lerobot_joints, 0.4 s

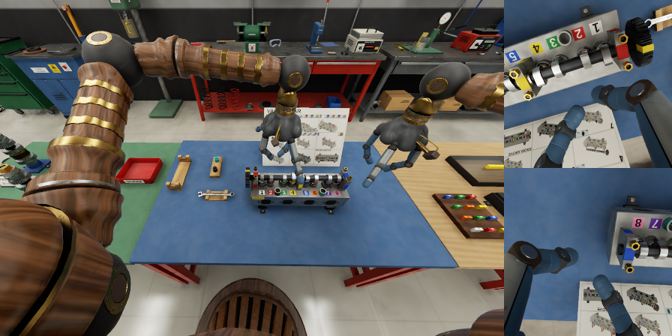R joints 68 104 -87 113 104 -87 -13, 608 -366 241, 0 0 -100, 54 84 0, 33, tips 0 -30 179, 145 0 158, 0 23 179, -146 0 158. L joints 27 108 -91 109 107 -86 28, 584 5 247, 0 5 -100, -60 80 4, 19, tips 0 20 178, 146 0 157, 1 -19 179, -146 0 158. Torso joints 267. Base. Head 10 48. Camera 114 11 690, 65 12 -75, 18 -98 0
{"right_j1.pos": 67.7, "right_j2.pos": 104.1, "right_j3.pos": -87.0, "right_j4.pos": 112.5, "right_j5.pos": 104.1, "right_j6.pos": -87.5, "right_j7.pos": -12.7, "right_grip.pos": 17, "right_thumb_x.pos": 0.0, "right_thumb_y.pos": -30.0, "right_thumb_z.pos": 179.3, "right_index_x.pos": 145.3, "right_index_y.pos": 0.0, "right_index_z.pos": 157.8, "right_middle_x.pos": 0.1, "right_middle_y.pos": 22.7, "right_middle_z.pos": 178.9, "right_ring_x.pos": -145.5, "right_ring_y.pos": 0.0, "right_ring_z.pos": 157.9, "left_j1.pos": 26.5, "left_j2.pos": 108.4, "left_j3.pos": -90.6, "left_j4.pos": 109.0, "left_j5.pos": 106.7, "left_j6.pos": -86.4, "left_j7.pos": 28.3, "left_grip.pos": 10, "left_thumb_x.pos": 0.0, "left_thumb_y.pos": 19.7, "left_thumb_z.pos": 178.4, "left_index_x.pos": 146.3, "left_index_y.pos": 0.0, "left_index_z.pos": 157.3, "left_middle_x.pos": 0.6, "left_middle_y.pos": -18.7, "left_middle_z.pos": 178.5, "left_ring_x.pos": -145.7, "left_ring_y.pos": -0.1, "left_ring_z.pos": 157.9, "t1.pos": 267.4, "forward.pos": 0.0, "left.pos": 0.0, "turn_left.pos": 0.0, "pan.pos": 10.1, "tilt.pos": 48.2}

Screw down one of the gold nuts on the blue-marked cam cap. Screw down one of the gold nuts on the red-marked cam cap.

{"right_j1.pos": 60.6, "right_j2.pos": 102.8, "right_j3.pos": -88.3, "right_j4.pos": 112.6, "right_j5.pos": 102.1, "right_j6.pos": -86.7, "right_j7.pos": -14.6, "right_grip.pos": 9, "right_thumb_x.pos": 0.0, "right_thumb_y.pos": -19.0, "right_thumb_z.pos": 179.1, "right_index_x.pos": 146.3, "right_index_y.pos": 0.0, "right_index_z.pos": 157.8, "right_middle_x.pos": 0.1, "right_middle_y.pos": 19.2, "right_middle_z.pos": 178.7, "right_ring_x.pos": -146.5, "right_ring_y.pos": 0.0, "right_ring_z.pos": 157.9, "left_j1.pos": 29.5, "left_j2.pos": 107.9, "left_j3.pos": -90.1, "left_j4.pos": 111.5, "left_j5.pos": 106.4, "left_j6.pos": -87.1, "left_j7.pos": 65.1, "left_grip.pos": 10, "left_thumb_x.pos": 0.0, "left_thumb_y.pos": 19.8, "left_thumb_z.pos": 178.4, "left_index_x.pos": 147.0, "left_index_y.pos": 0.0, "left_index_z.pos": 157.1, "left_middle_x.pos": 0.6, "left_middle_y.pos": -18.8, "left_middle_z.pos": 178.5, "left_ring_x.pos": -145.8, "left_ring_y.pos": -0.1, "left_ring_z.pos": 158.1, "t1.pos": 266.8, "forward.pos": -0.1, "left.pos": 0.0, "turn_left.pos": 0.0, "pan.pos": 10.1, "tilt.pos": 48.2}
